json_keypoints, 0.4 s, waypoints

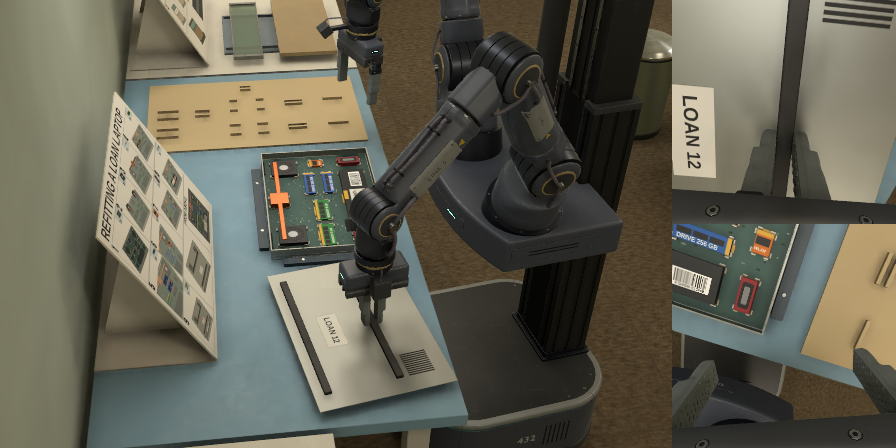R 320 -179 945, 6 2 -100, 25 -97 0, 110. L 464 383 808, 0 0 -100, -100 -3 0, 13. Base. Camera 866 1501 1907, -23 -76 -60, -96 28 1
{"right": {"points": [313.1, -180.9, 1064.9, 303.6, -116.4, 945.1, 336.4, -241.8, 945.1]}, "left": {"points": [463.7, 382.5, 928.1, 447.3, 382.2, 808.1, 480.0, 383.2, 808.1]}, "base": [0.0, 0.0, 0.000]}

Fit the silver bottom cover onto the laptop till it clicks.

{"right": {"points": [313.2, -180.9, 1064.9, 303.6, -116.3, 945.2, 336.4, -241.7, 945.1]}, "left": {"points": [463.6, 370.0, 959.7, 453.8, 370.0, 839.7, 473.7, 370.7, 839.7]}, "base": [0.0, 0.1, 0.000]}
